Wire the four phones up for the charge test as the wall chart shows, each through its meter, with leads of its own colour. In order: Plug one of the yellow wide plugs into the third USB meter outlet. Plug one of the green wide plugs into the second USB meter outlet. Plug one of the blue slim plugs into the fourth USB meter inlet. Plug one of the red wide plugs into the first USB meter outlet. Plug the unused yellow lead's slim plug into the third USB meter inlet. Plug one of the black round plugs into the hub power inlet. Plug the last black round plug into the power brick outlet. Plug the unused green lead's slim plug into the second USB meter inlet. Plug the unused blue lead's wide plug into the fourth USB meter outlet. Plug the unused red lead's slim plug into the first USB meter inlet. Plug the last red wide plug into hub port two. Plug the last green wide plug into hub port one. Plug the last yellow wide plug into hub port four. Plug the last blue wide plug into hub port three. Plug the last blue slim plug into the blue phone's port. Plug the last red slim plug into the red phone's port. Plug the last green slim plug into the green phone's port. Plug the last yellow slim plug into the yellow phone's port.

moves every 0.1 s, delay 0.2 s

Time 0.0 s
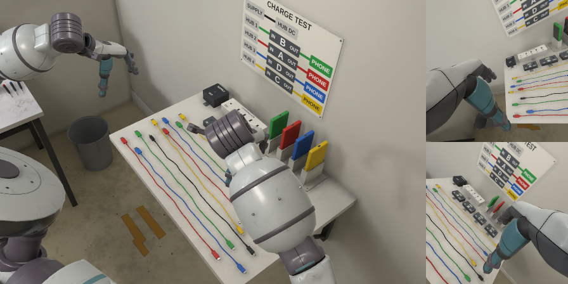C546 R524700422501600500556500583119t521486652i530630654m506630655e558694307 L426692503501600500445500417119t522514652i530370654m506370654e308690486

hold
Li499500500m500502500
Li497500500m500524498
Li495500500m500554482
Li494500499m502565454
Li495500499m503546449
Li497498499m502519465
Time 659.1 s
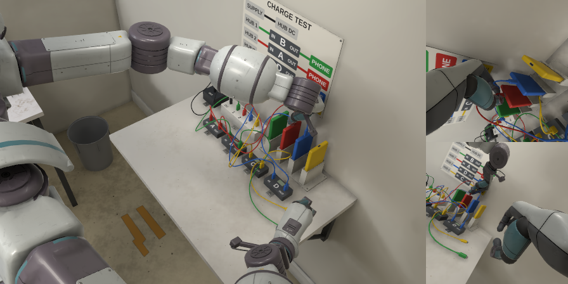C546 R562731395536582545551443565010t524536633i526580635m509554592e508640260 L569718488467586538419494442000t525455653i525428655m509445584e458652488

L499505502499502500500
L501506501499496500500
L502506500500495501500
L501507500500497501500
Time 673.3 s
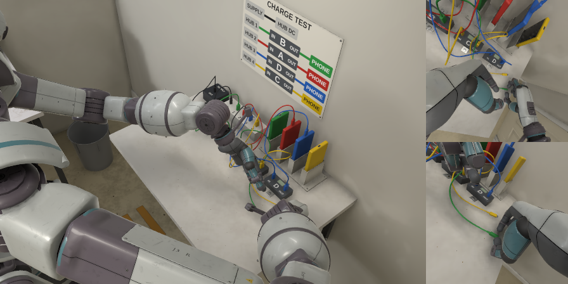C546 R561768409501600499564500577007t524538633i526578635m509554593e532645298 L538736432543537417474417450011t521464654i523420655m509446593e400717498

hold
R500501500
R500501500
hold
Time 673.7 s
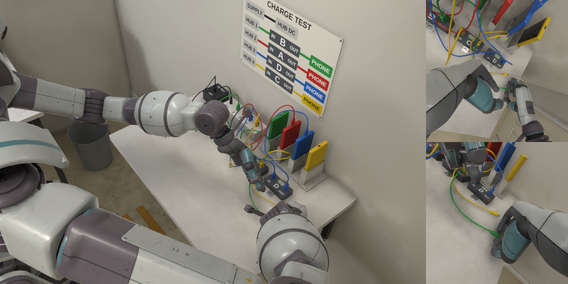C546 R561768409501600499564500577007t524538633i526578635m509554593e531645298 L538736432543537417474417450011t521464654i523420655m509446593e400717498

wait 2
Rt500502500i500498500
Rt500505500i500495500
hold
Rt500504500i501495500
Ri501495500
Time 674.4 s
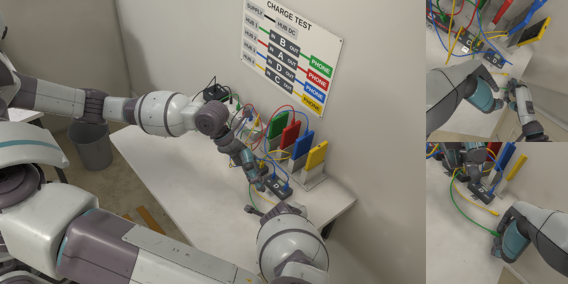C546 R561769409501600499564500577002t524542633i527575635m509554593e531645298 L538736432543537417474417450011t521464654i523420655m509446593e400717498

Rt500503500i501495500
Rt500503500i500495500
Rt500500499i500499499
Rt500503498i500497498m500500498
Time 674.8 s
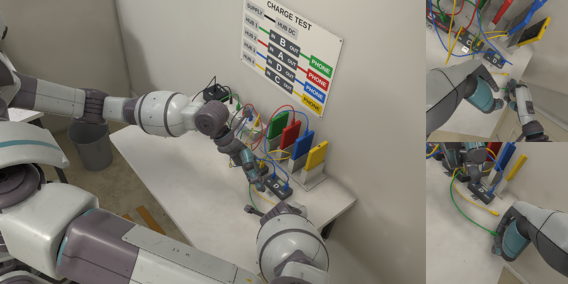C546 R561769409501600499564500577000t524545634i528570636m509554593e531645298 L538736432543537417474417450011t521464654i523420655m509446593e400717498

Rt501506496i501494496m500499496
R500499500t501507496
R499494500502500500500t501508497i501493497m500500496
R498489499504501500500m500500496
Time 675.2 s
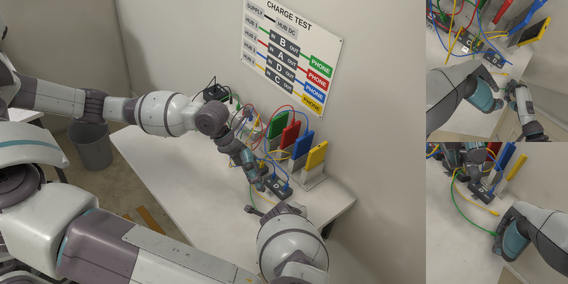C546 R561769409501600499564500577000t524545633i527569635m509554590e531645298 L538736432543537417474417450011t521464654i523420655m509446593e400717498

R496487497509501498500m500500496
R493488495515500496500m500500496
R492488494519500496500
R492487493520501496500m500500496e475520462
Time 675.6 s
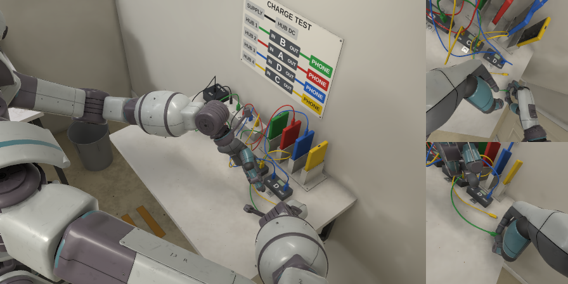C546 R560765410502600505565495576000t524546633i527569635m509553585e529646293 L538736432543536417474417450011t521464654i523420655m509446593e400717498

R492488494519501496500e477517468
R492490495518500496500e478517472
R493491496518500496500i502492496m500502498e479518476 L504507493
R493491496517500496500e481517480 L509515483
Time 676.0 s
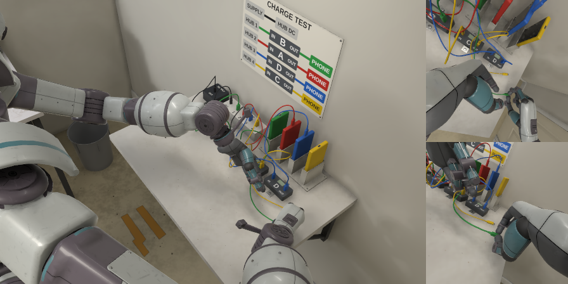C546 R557759408508594532564470571000t524546633i527569635m509554580e518655276 L538736432543537417474417450011t521464654i523420655m509446593e400717498

R493491496517500496500 L512521475
R492491496518500497500 L513521475
R492491496517500497500 L511518479
R494494498511500498500e490510493 L506511488
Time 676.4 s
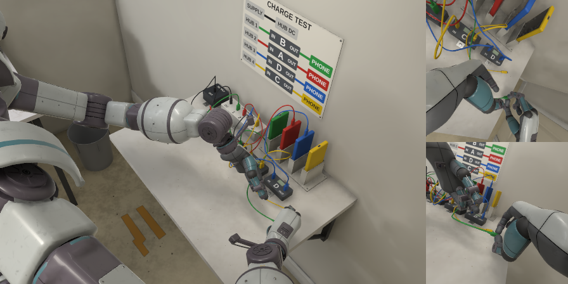C546 R554755407513585550562453563000t524546633i528568635m509556579e512659270 L540741426542537417474417450011t521464654i523420655m509446593e402719494

R497498500505500499500
hold
hold
hold
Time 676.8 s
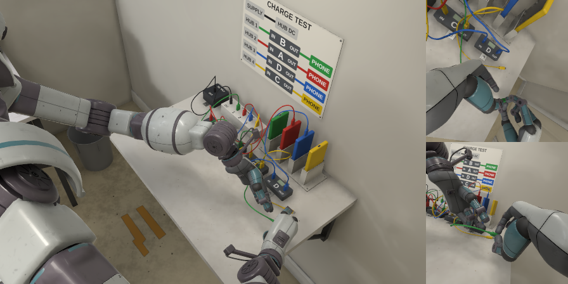C546 R552752407515576563561443555000t524546633i528568635m509556579e508663267 L544746420543537417474417450011t521464654i523420655m509446593e405721489

hold
L500504491501493500500
L499507483502486499500
R500500500 L501508478502486499500e498516478
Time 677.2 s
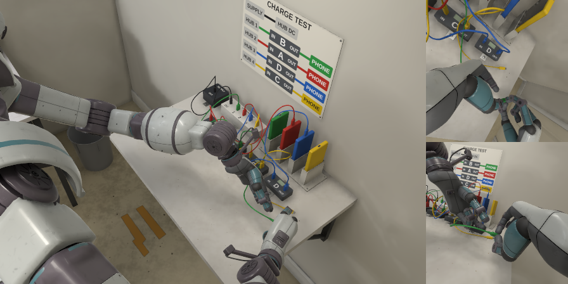C546 R552753407515576563560442555000t524546633i528568635m509556579e508663267 L543746421543537417474417450011t521464654i523420655m509446593e405721489

L505506481501491499500e504510482
L507505486e507504487
L506506490500498500500e505502490
L504502495e504501495
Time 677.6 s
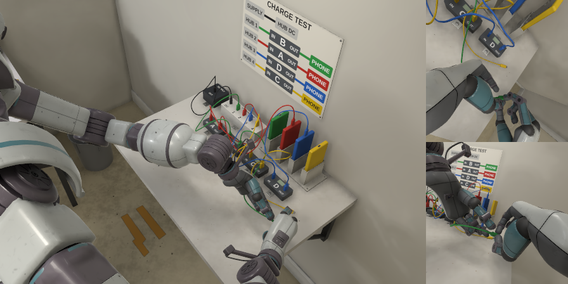C546 R552752407515576563560442555000t524546633i528568635m509556579e508663267 L545749413556538426482419445011t521464654i523420655m509446593e405726480

hold
hold
L500499500
hold
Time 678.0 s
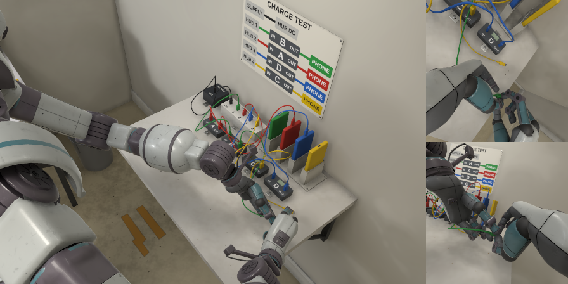C546 R552753407515576563561442555000t524546633i528568635m509556579e508664267 L546751411557538427483419444011t521464653i523420655m509446593e406727479

Rt503507497 Lm499500500
hold
hold
hold
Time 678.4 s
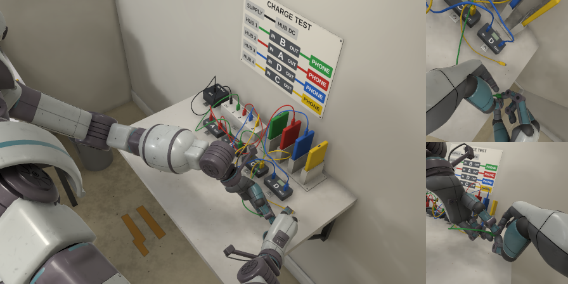C546 R552753407515576563560442555000t524546633i528568635m509556579e508663267 L546751411557538427482419444011t521464653i523420655m509446593e406727479

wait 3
Lm501499500
hold
hold
Lt500499500
L499500499t500495500i500503500m500501500
Lt500494500i500504500
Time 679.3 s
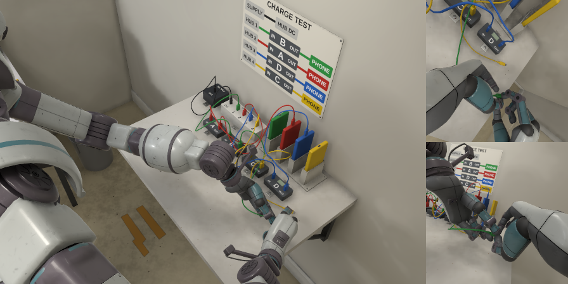C546 R552753407515576563560442555000t525546633i528568635m509556579e508663267 L546750411557538427482419444011t521464653i523420655m509445593e406727479

Lt500495500i500504500
Lt500495500i501504500
Lt500498500i501504500
Lt500500499i501504500
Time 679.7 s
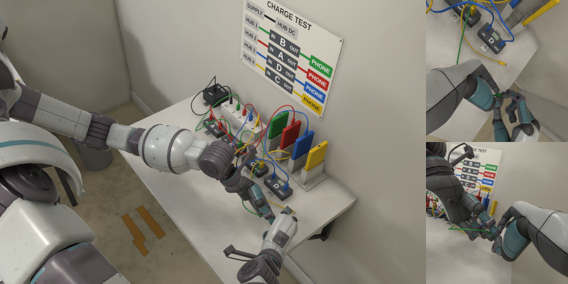C546 R552753407515576563560442555000t525546633i528568635m509556579e508663267 L546750411557538427482419444003t522458654i524424655m509446593e406727479

Li500504500
Lt500494499i500503499
Lt501487497i501508497m500500497
Lt501482495i502514495m500501496
Lt502482494m500501496
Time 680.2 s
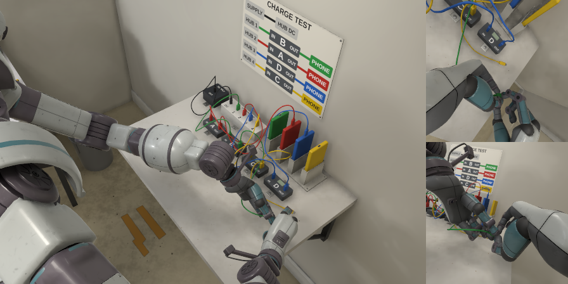C546 R552753407515576563560442555000t525546633i528568635m509556579e508663267 L546750411557538427482419444000t521458653i524428655m509446593e406727479

Li503515495m500500496
Lm500500496
Lm500500496
Lm500500496
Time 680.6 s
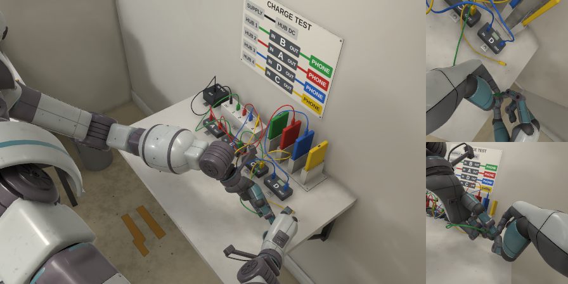C546 R552753407515576563560442555000t525546633i528568635m509556579e508664267 L546750411557538427482419444000t522455653i525428655m509446588e406727479

hold
Lt504484495m500500497
Lt505484495
Lt506484495
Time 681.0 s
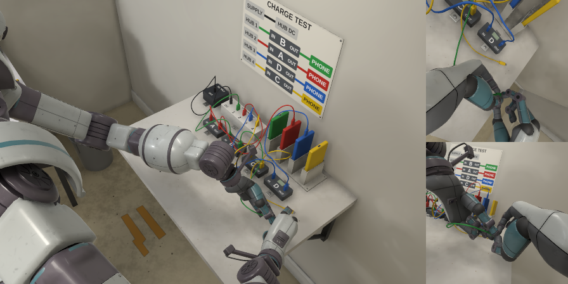C546 R552753407515576563560442555000t525546633i528568635m509556579e508664267 L546750411557538427482419444000t522455653i525428655m509446583e406727479

hold
hold
hold
hold
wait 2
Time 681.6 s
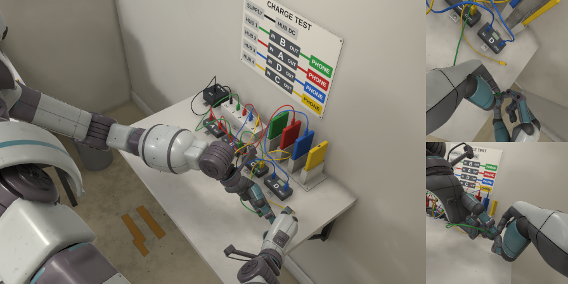C546 R552753407515576563561442555000t525546633i528568635m509556579e508664267 L546750411557538427482419444000t524456653i525428655m509446582e406727479

hold
Rt501503499i500496498
Rt500499500i500499500
Ri500501500
hold
Rt500499500i500501500
Ri500501500
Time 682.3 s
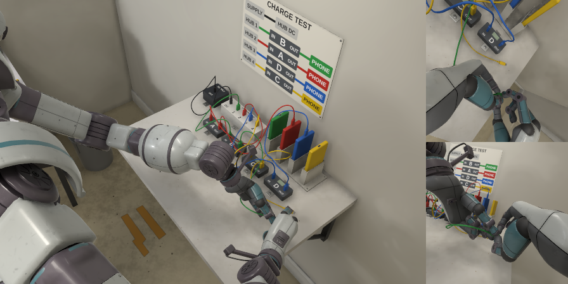C546 R552753407515576563561442555000t524544633i528570636m509556579e508663267 L546751411557538427482419444000t524456653i525428655m509446582e406727479

Rt501494500i500505499m500500501
Rt500492500i499511499m500499506
Ri498510499m500500507
R500499500t499497500i498505500m500500507
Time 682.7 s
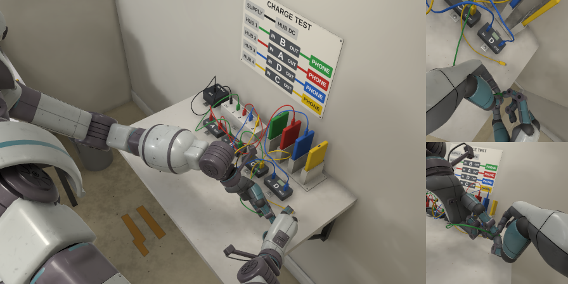C546 R552753407515576563560442555006t525539633i528576635m509555581e508663267 L546750411557538427482419444000t525456653i525428655m509446582e406727479

Ri499500500m500500507
Rm500499506
Rm500500504
R500500499
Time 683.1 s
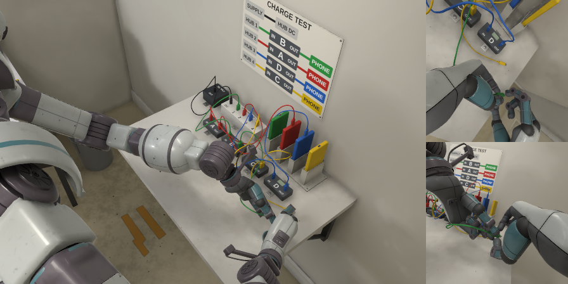C546 R552752407515576563561442555011t524536633i526580635m509554591e508663267 L546750411557538427482419444000t525456653i525428655m509446582e406727479

Rm500500501
R500499499
R500496497498501501500
R500490493495502502500
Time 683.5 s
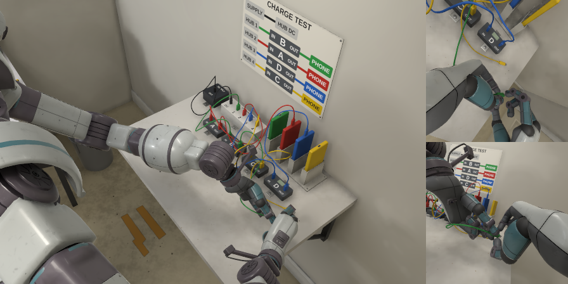C546 R552752406515576563560442555011t524536633i526580635m509554592e508663267 L546750411557538427482419444000t525456653i525428655m509446582e406727479

R502484488491503503500
R506481484488503504500
R510480482488503504500
R512481483488503504500
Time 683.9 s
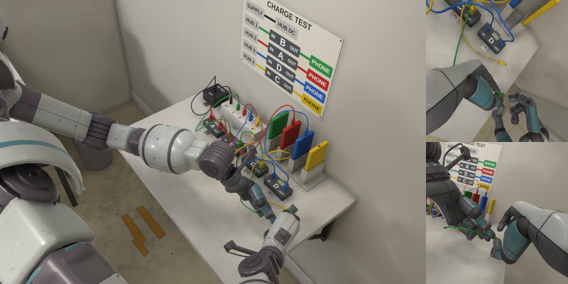C546 R553747402515583554565451558011t524536633i526580635m509554593e508655263 L546750411557538427482419444000t525456653i525428655m509446582e406727479

R510486487491503503500
R505493494495501502500
hold
hold
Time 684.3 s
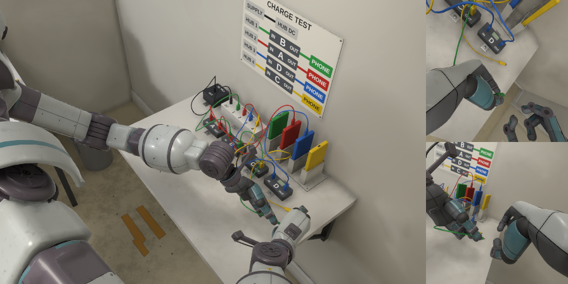C546 R557742396513589543569460561011t524536633i526580635m509554593e507648261 L546750411557538427482419444000t525456653i525428655m509446582e406727479

hold
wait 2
L499483508505505502500
L497466516511510504500
L498453523514512505500e527462532
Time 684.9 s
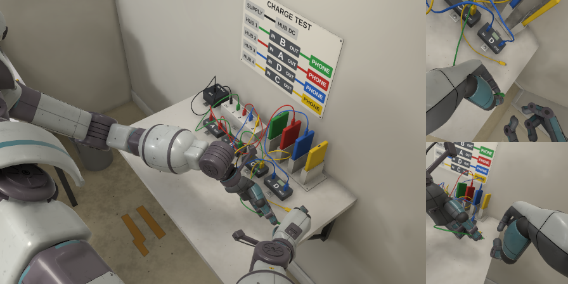C546 R557742396512590543569461562011t524536633i526580635m509554593e507647260 L546750411557538427482419444000t525456653i525428655m509446582e406727479

L496456522515513507500e528459531
L497453522515513506500e529457529
L497453521515514506500
R500500499 L497453522515514506500
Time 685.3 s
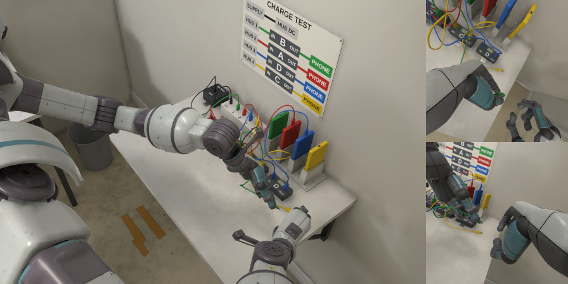C546 R557742396512590543569461561011t524536633i526580635m509554593e507647261 L544733420541556428478429433000t525456653i525428655m509446582e417710492

L497452522515513507500
L496453522515513507500e526451519
L497454522515514506500e524448519
L499458525515514506500e522439522
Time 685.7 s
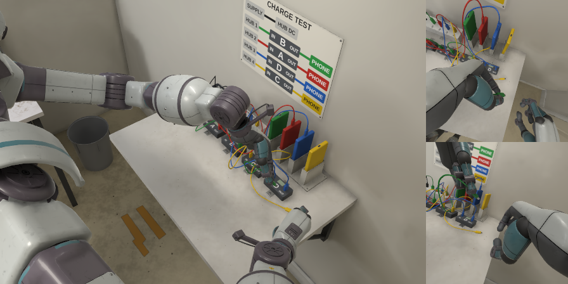C546 R557742396512590543569461561011t524536633i526580635m509554593e507647260 L542717428526570434471440425000t525455653i525428655m509446582e425698499

L502465528515513507500e519439520
L507474533515513506500e515447514
L511484537515513506500
L514491542515513506500
